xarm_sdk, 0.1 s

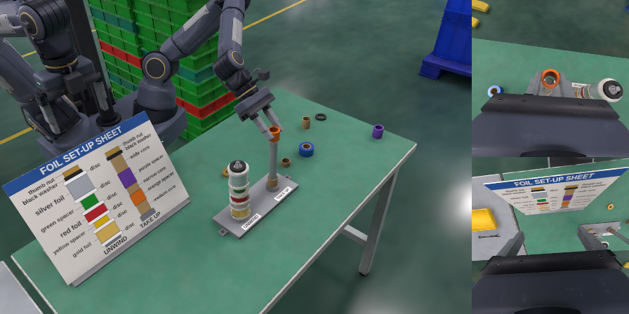R 371 -246 1215, 0 0 -100, 0 100 0, 110. L 588 179 1032, 71 3 -71, 5 -100 0, 35. Base. Camera 1154 -540 1699, -55 54 -64, 73 68 -4
right.set_servo_cartesian([371.5, -245.7, 1214.7, 179.9, 0.0, 179.9])
right.set_gripper_position(850)
left.set_servo_cartesian([587.7, 178.9, 1031.9, 179.9, -44.9, 2.8])
left.set_gripper_position(267)
base.move(0.0, 0.0, 0.0)

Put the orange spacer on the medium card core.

right.set_servo_cartesian([371.7, -245.9, 1214.6, 180.0, 0.0, 179.9])
left.set_servo_cartesian([587.3, 179.1, 1015.1, 179.8, -44.9, 2.9])
left.set_gripper_position(191)
base.move(0.1, 0.0, 0.0)
